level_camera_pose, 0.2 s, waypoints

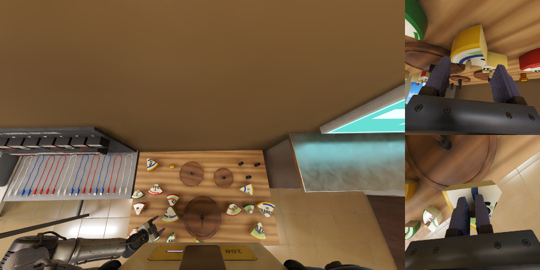R -13 855 -305, 15 95 28, 88 0 -47, 12. L -255 915 -200, 41 87 28, -57 0 82, 64. Base. Head 0 69. Camera 1878, 0 93 36, 100 0 0
R497714174515595528588500453012 L436729200541587528443500582064 B500500500 E500500

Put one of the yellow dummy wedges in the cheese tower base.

R486714181504595530599500485000 E499500
